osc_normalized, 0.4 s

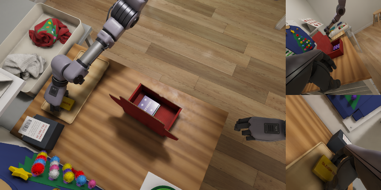R 615 -515 23, 8 -22 -97, 99 8 6, 52, tips 13 5 124, 23 72 126, 5 73 126, -11 40 66, -27 38 59. L 392 235 153, 4 -13 -99, -29 95 -14, 31, tips 15 -23 125, 23 -70 125, 5 -70 125, -11 -40 66, -27 -38 59. Base. Camera 670 -23 890, -29 -18 -94, -46 89 -3

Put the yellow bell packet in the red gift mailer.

[-0.001, -0.002, 0.047, 0.000, 0.000, 0.000, 0.26, 0.000, 0.086, -0.011, -0.007, -0.045, -0.009, 0.000, -0.036, -0.012, 0.000, -0.001, -0.033, 0.000, 0.005, -0.019, 0.000, 0.000, 0.000, 0.000, 0.000, 0.000, 0.34, 0.000, 0.000, 0.000, 0.000, 0.000, 0.000, 0.000, 0.000, 0.000, 0.000, 0.000, 0.000, 0.000, 0.000, 0.000, 0.000, 0.000, 0.000]
